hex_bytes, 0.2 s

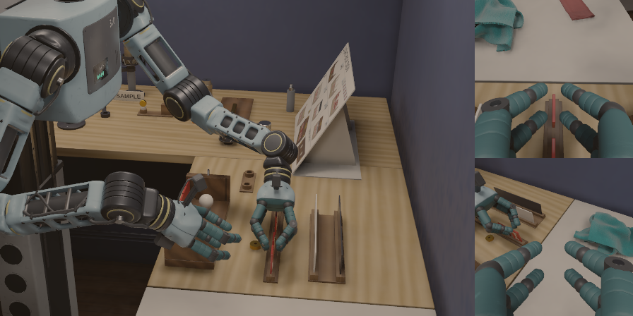R -14 688 1063, 75 57 33, 40 0 -91, 24, tips 19 -20 131, 19 20 131, -19 20 131, -19 -20 131. L 87 813 1250, -8 64 -76, -99 0 10, 14, tips 18 15 131, 19 -15 131, -19 -15 131, -19 15 131. Base. Camera 895, 1 44 90, 100 -1 0

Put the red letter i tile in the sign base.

800800800800800800C8A800800800800800800800800800800800800755802898800800800F748007C380080084E8018008348018007CC800800800800
